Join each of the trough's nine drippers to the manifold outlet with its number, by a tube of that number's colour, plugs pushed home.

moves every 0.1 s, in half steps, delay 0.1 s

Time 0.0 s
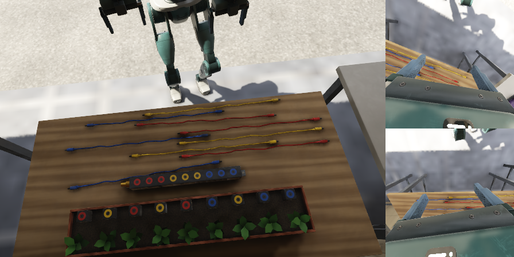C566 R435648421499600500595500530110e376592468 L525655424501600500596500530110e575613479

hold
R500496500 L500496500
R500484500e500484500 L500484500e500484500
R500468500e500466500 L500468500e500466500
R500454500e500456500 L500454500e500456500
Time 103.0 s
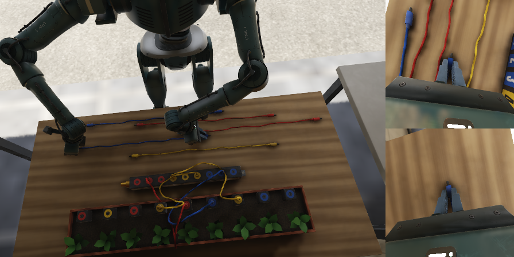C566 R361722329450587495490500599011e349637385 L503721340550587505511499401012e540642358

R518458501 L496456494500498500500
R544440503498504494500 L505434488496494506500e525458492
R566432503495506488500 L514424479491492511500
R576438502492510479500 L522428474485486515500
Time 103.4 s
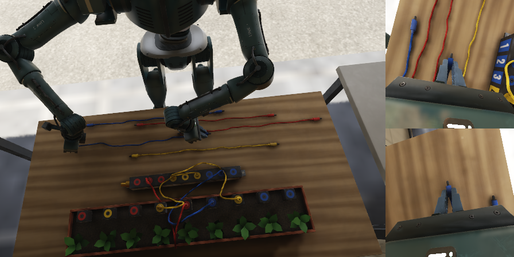C566 R367712329453588494491502600011e348634385 L503710338547588505514498401012e543637357

R580452502490514473500 L526440472481482519500
R584462502488516471500 L530448468478480522500
R590464501488516471500e503490490 L535450465476480524500
R594468499488516471500 L539452463476480522500
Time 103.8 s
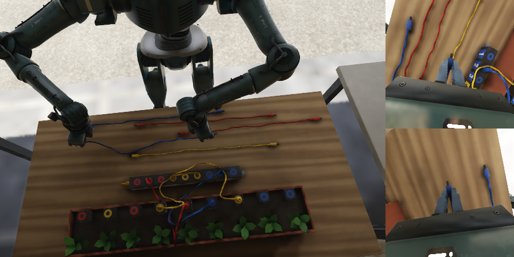C566 R385701330470595491503511599011e348632385 L509697332533594496528486405012e557628359

R596472497488514471500 L541456461478480522500
R598474497488514471500 L545458457478480522500
R601476496488516471500 L547462457478480522500
R599480493488516471500 L547466455478480522500
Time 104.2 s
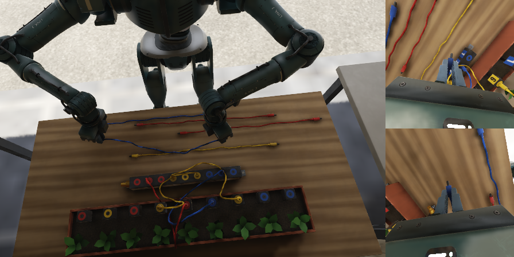C566 R406695329489598484517518597011e350632381 L519687323518597484545477414012e572624367

R599482493486514471500 L548466453476480522500e547486540
R597484493486514471500 L546468453476480522500
R595486491488514471500 L543472455476482522500
R593490489488516469500 L543478455478482522500
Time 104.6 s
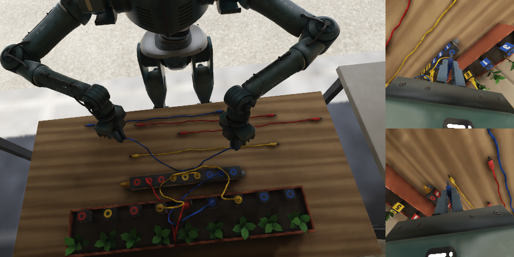C566 R428691328508596475533521592011e355636376 L529680313504595469562473426012e583621376

R589490489486516469500e526520480 L542480455478480522500
R583492488488514471500 L538480453476480522500
R577494486488514471500 L536482455476480522500
R573496483488516471500 L533486456478480522500
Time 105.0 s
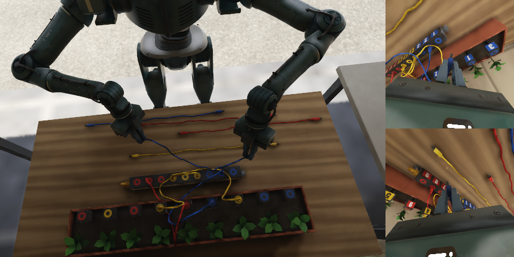C566 R447689325526590464548520585011e362641371 L537675303494588453576473441012e590623384

R569498483486516471500 L529488456478480522500
R563500483486514471500 L527490458476480522500
R559500482486514471500 L523492460476480522500
R554500480488514473500 L519496459476480522500
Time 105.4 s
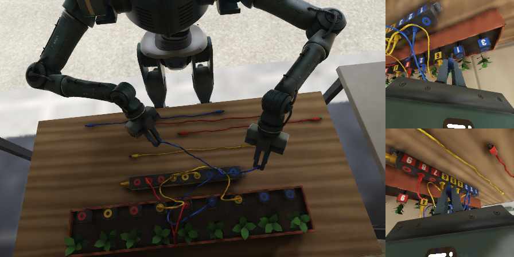C566 R462688322540579452562516577011e368649369 L544673293488577437588479458012e593625389

R548502480488516473500 L517498461478482522500
R542504479486516471500 L515498463478482522500
R538504479486514471500 L511498465476480522500
R534504476488514471500 L507502464476480522500
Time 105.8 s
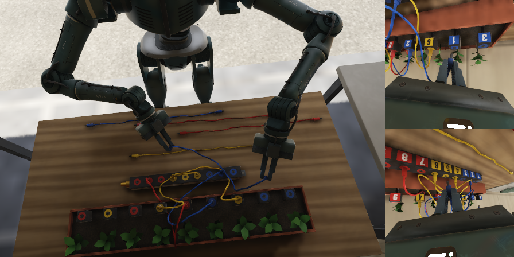C566 R472689317549564440573508568011e374659371 L547672285486563424596490474012e594630391

R534506474488514473500 L505506462478482520500e488528493
R532514468491510481500 L503512458485486513500
R533518464495506490500 L499516456491492507500
R520512475 L498512470
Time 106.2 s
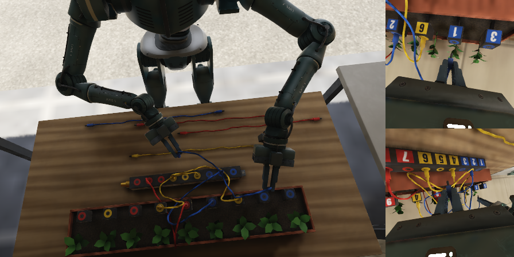C566 R480691311553551432579500561011e380668375 L548674276488550414599499486012e591636389

R507504492 L499504490
L500498500
hold
hold
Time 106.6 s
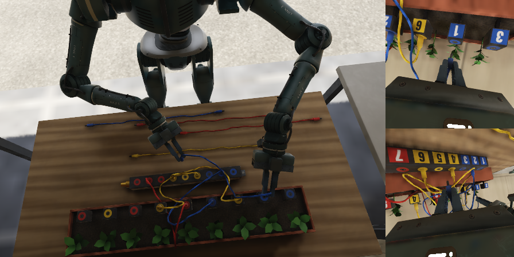C566 R482692309553550431579499561011e383669375 L548675273488550414599500487012e589637387

L502518500
L504532502
L502530500
L500518500
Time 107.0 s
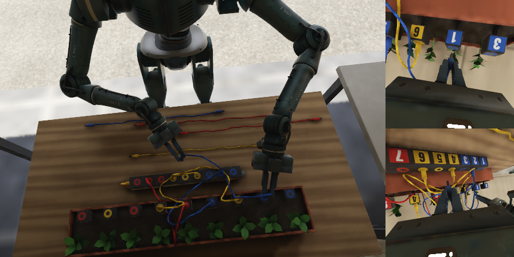C566 R482692309553550431579499561011e383669375 L548679273488550414599500487012e589639387

L500514500
L500512500
L500512500502500500500
L500510502
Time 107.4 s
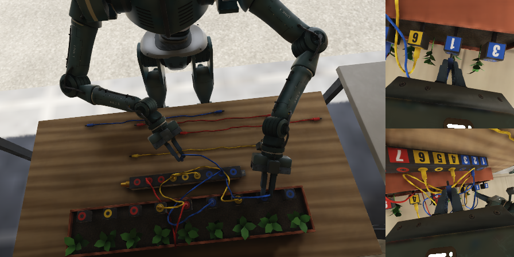C566 R482692309553550431579500561011e383669375 L548682273488550414599500487012e588641387

hold
hold
L500518502504500500500
L502530502506500498500
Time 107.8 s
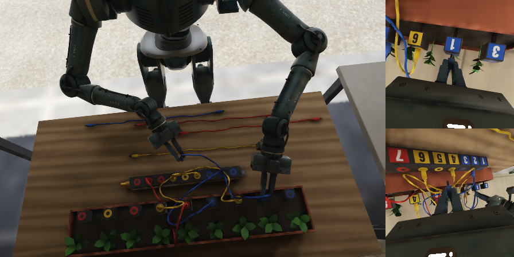C566 R482692309553550431579500561011e383669375 L548682273488550414599500487012e588641387

L502540504510500499500
L502546506512500499500
L502554506512500499500
L501560508
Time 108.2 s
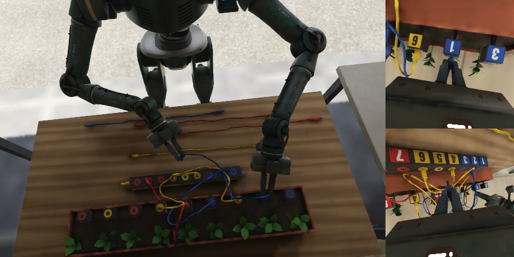C566 R481692309553550431579500561011e383669375 L548684273488550414599500486012e587642386

L501560508514498499500
L501554508
L502550506
L502546506512500499500
L502532504508500499500
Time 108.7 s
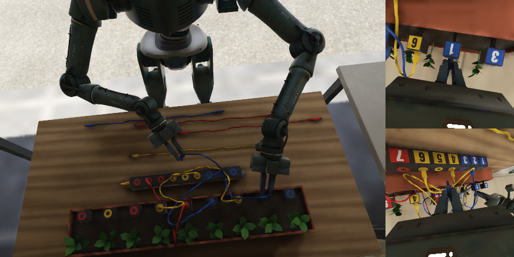C566 R481692309553550431579500561011e383669375 L548685273488550414599500487012e587643387

L502518502506500498500
L500506500502500500500
L500498500500498500500
L500496500
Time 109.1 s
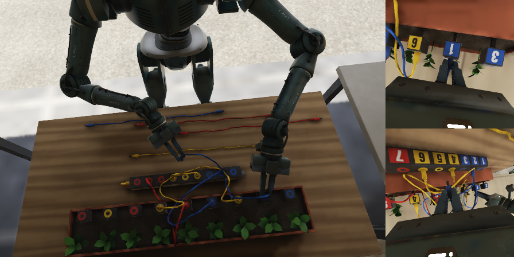C566 R482692309553550431579499561011e383669375 L548685273488549414599500486012e587643387

L500494500500500500500
hold
hold
L500498500498500500513
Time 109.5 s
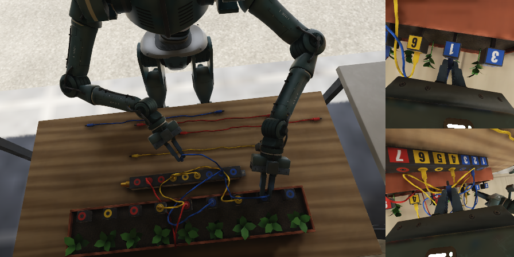C566 R482692309553550431579499561011e383669375 L548685273488550414599501487012e587643387

L500500500
L500502500500500500500
R504500500 L500504502
R524500504e519502491 L502500506
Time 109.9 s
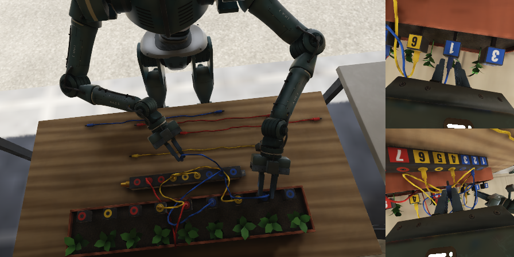C566 R482692309553550431579500561011e383669375 L548684273488549414599501487025e587643387

R548500508e541510487 L501496512
R573500512e563518485 L503492518e513488511
R587500513e579520486 L504490524
R595502511e589516489 L506486533
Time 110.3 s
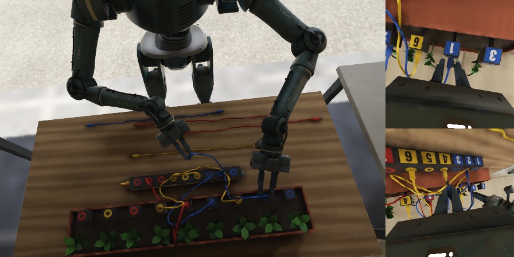C566 R491692310553550431579499561011e391671372 L549683276488549414599500487025e589642389

R594502509e589510491 L507486543
R592504501e589502491 L508482559
R585506490e585496490 L509480573
R572508481e573490491 L512478583
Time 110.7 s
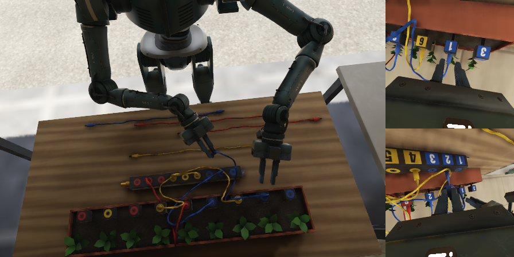C566 R512693311553550431580500561011e411673370 L550680285488549414599501487025e594639396

R556512474 L511478589
R543516467 L511480591
R533518462 L511484591
R527518466 L510488575
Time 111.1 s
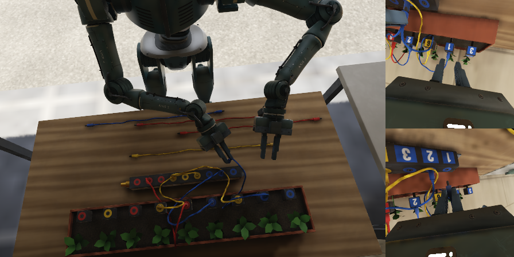C566 R525695306553550431579500561011e425671368 L553675305488549414599501487025e602633412

R520514473 L508492557
R509508483 L504496532
hold
hold
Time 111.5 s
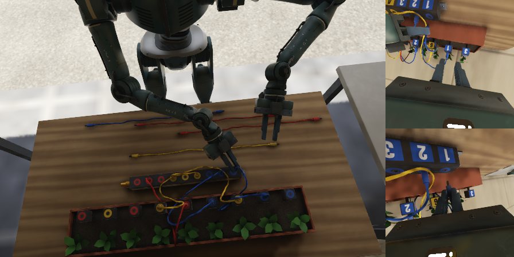C566 R530698300553550431579500561011e432668367 L554673318488549414599501487025e605626423

R500500500 L500500498
hold
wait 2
R500502500
hold
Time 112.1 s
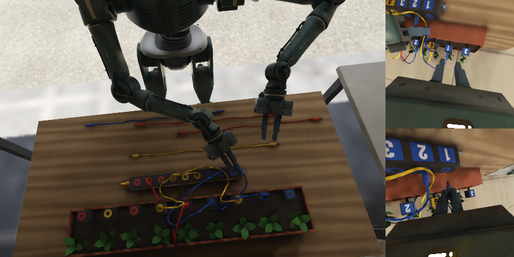C566 R530698300553550431579499561011e432668367 L554673317488549414599501487025e605627423

R502500500
hold
hold
hold
R498516502
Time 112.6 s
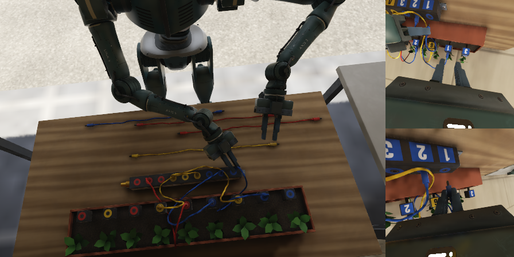C566 R530698300553550431579499561011e432668367 L554673317488549414599501487025e605627423

R496528504
R498528504
R500518502
R500512500
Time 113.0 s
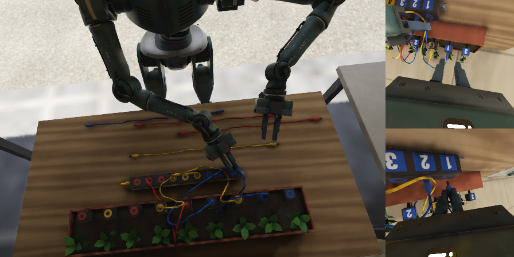C566 R529703300553550431579499561011e432670369 L554673317488549414599501487025e605627423

R500512500
R500510502502500500500
R500510502
hold
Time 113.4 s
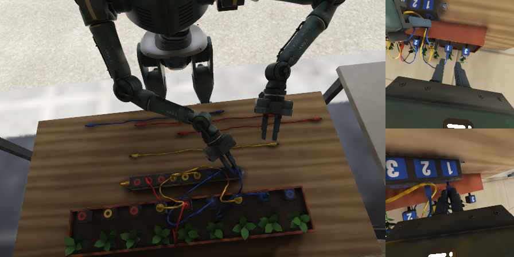C566 R529705300553550431579499561011e433670370 L554673317488549414599501487025e605627423

L500500500
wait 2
R498518502504500502500
R498528502506500504500
R498538504508500507500
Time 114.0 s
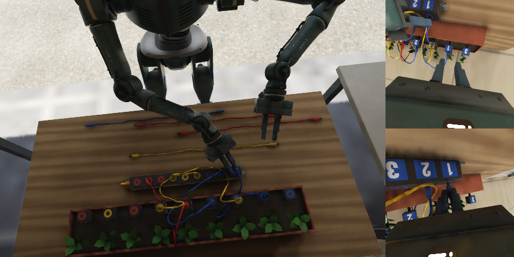C566 R529706300553550432579499561011e433671370 L554673318488549414599501487025e605627423

R496546506510500507500
R496552506512500507500e506498498
R494552506e506498498
R494554506
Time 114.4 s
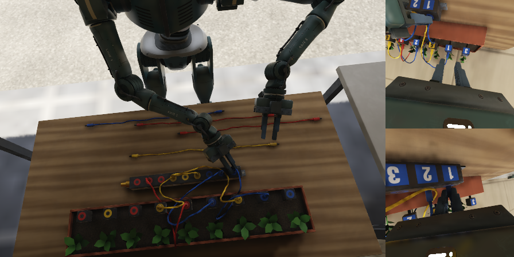C566 R530708300552551432579500561011e434670370 L554673318488549414599500487025e605627422

hold
hold
R496548506
R496532504510502505500
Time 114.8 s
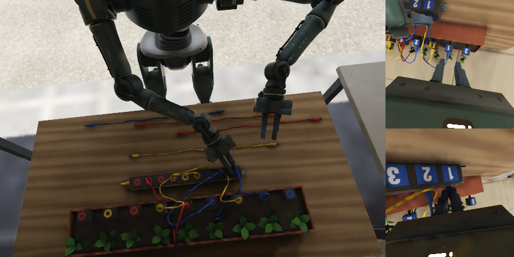C566 R530708300553550431579500561011e434670370 L554673318488549414599500487025e605627422

R498518502504502502500
R500506500502500500500
R500496500500500498500
R500494500
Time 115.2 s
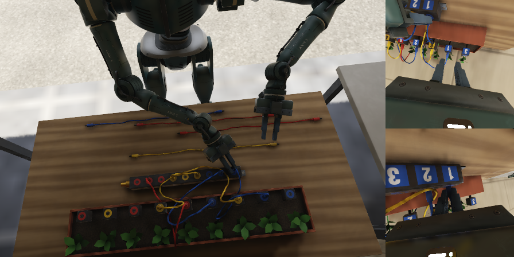C566 R529708300553550431580499561011e433671370 L554673318488549414599501487025e605627423

hold
hold
R500496500500500500513
R500500500
hold
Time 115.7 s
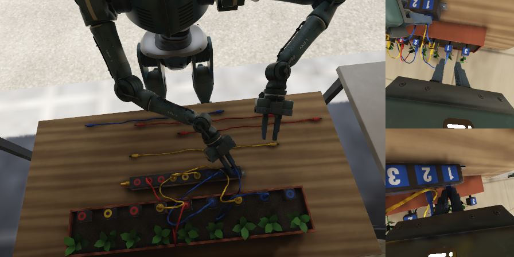C566 R529708300553550431580499560012e433671370 L554673317488549414599501487025e605626423

R498504504
R491494511
R482484523
R473474534
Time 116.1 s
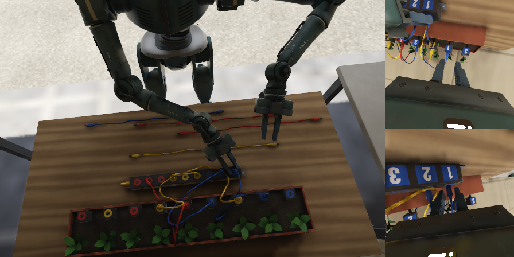C566 R529707301553550431580499560024e432671371 L554673317488549414599501487025e605626423

R469470540e450512500
R471472536
R478478526
R489488515
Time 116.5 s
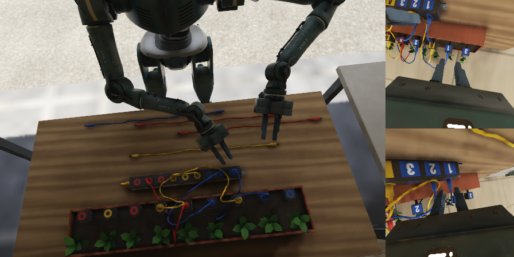C566 R523700309553550431580499560024e422674371 L554673317488549414599501487025e605627423

R496496506
hold
hold
R483490515500498500495 L499494516500500498495
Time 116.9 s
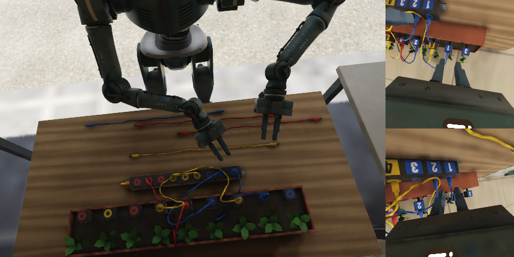C566 R521699311553550431580499560024e420675371 L554673317488549414599501487025e605627423

R463478533 L495486534502502496500
R441476544500500502500 L487486543509508491500
R426478545502498506500 L478492547517516483500
R418484544505494512500e420488498 L472500546522520480500
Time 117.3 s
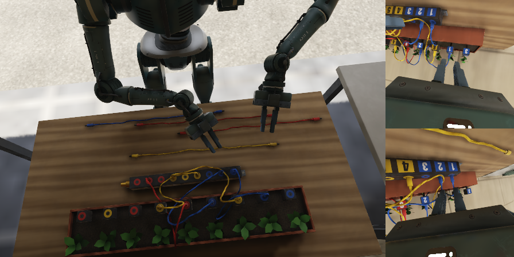C566 R511695319553551432579500561019e412676373 L552671325488554417598496483020e606623426

R415488542508490521500 L466502546522520478500
R409492539512488525500 L463506543522520478500
R403496541514486527500 L461508543522520478500
R399498540512486527500 L459512543524520476500
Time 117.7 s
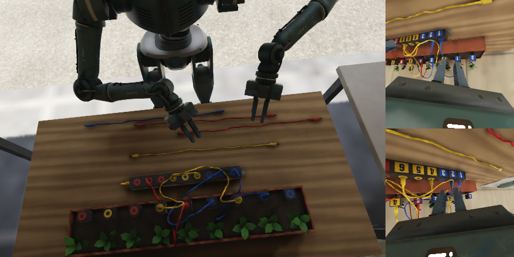C566 R492692328549563440574507567019e394672372 L545672335486569429593484466020e606622426

R397500538512486529500 L457514541522520478500
R395502536512486529500e417446504 L455516539522520478500
R395502534514486527500 L455516539522518478500
R393504534514486527500 L453518539522518478500e481528430
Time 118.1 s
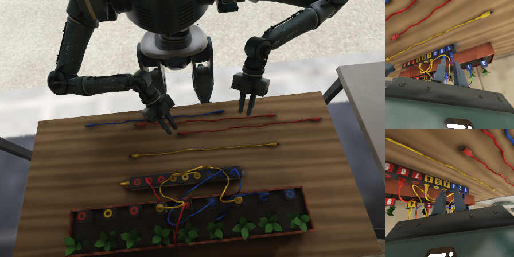C566 R470692337541577451563515576019e376663373 L536675344490582443583475450020e604626418

R395506532512486527500 L455520537522520478500
R395506532512486529500 L455522535522520478500
R397506530514486529500 L457524535522520478500
R402508527514486527500 L459524533522518478500
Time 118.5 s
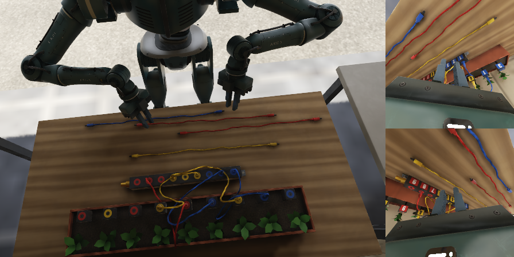C566 R447693344528588462551520584019e360651379 L526679352497591458569471434020e599633402

R402510527512486527500 L460526531524518476500
R408510525512486527500 L462526529524520478500
R414512522512486527500 L466526526522520478500
R418512522514486529500 L468526526522520478500e445502436
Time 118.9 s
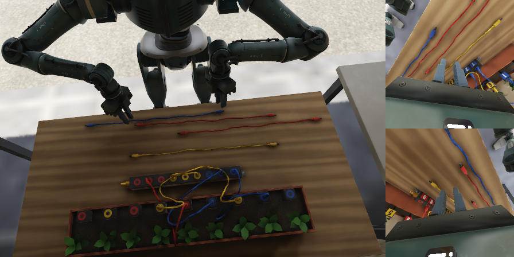C566 R426695350513595473537521590019e349640388 L517685359509596474553473420020e588640386

R422512520514486529500 L470526524522520478500e445480434
R426514519512486527500 L474526522522520478500e445472438
R433514517512486527500 L478528520522520478500e442470443
R439514515512486527500 L483528519522520478500e442466447
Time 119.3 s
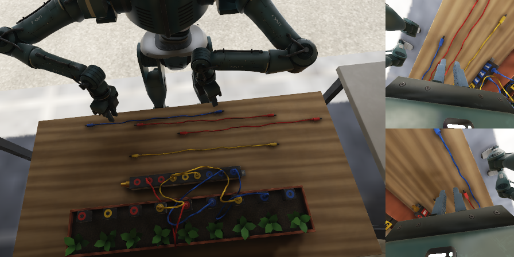C566 R410698354496598482523518596019e344634393 L511691364523596487536479409020e575638372

R443514512512486529500 L485528517524520478500e439464451
R449516510512486529500 L489526513524518478500e439470459
R455516509512486527500 L493524512522518480500e438470465
R459516509512486527500 L497526512520520479500e440474469
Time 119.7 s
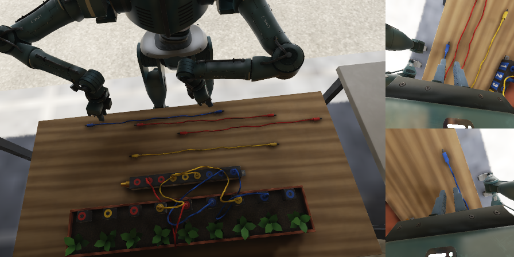C566 R398701357476597490509513599019e344634394 L508697367539592499519490402020e562631362

R461518507512486529500 L499528510517518481500e446488478
R465520505514486531500 L502530506513510489500e465502489
R468524504514486529500 L504534504506504496500
R470532502508490521500 L512542505
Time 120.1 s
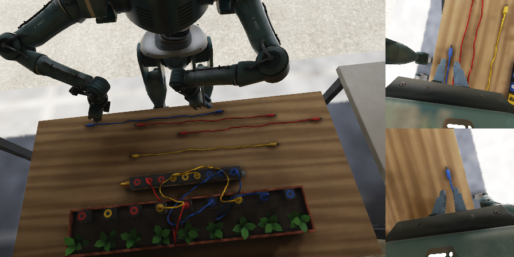C566 R390706358456590495496503600019e346637391 L509703369550587504508500400020e551627357

R470538502503494510500 L518546505
R482526501 L514532503
R494510500
R500502498500500500500
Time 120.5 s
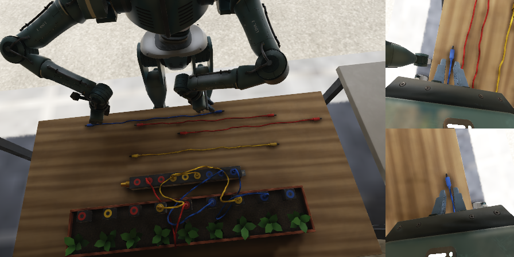C566 R385712359450587496492500600019e347640390 L511711369550587504508500400020e552632358

R500500500
R498500500 L502502500
R484510497 L514510499500494498500
R472522496500498500500 L528522498500486498500
R468530496 L530532498500486500500
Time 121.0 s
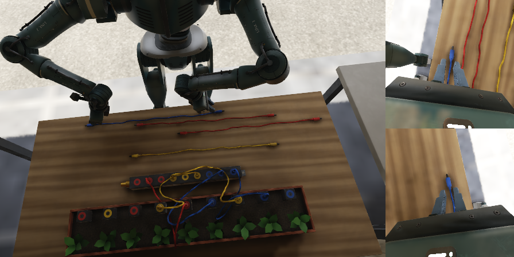C566 R383713358450587496492500600019e347639391 L513712369550587505510500400020e553632358

R472534496 L526534500500488500500
R482530497 L516528499
R490524499 L510522499
R496518500 L506518498
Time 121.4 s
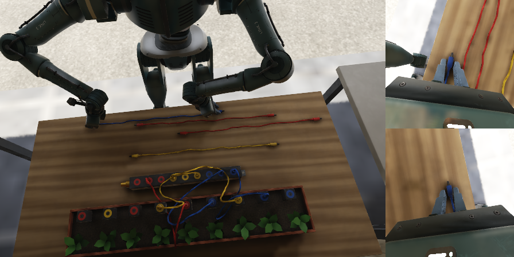C566 R378720357450587496491500600019e346639393 L518719369550586509518500402020e557636361

R498514500 L504514500
L500508500
hold
hold
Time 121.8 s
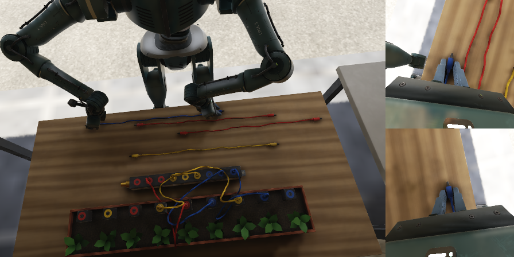C566 R377721357450586495491500600019e346640393 L519721369550586509518500402020e557637361

R500506500500500500481 L500504500500500502481
R500502500 L500502500
hold
hold
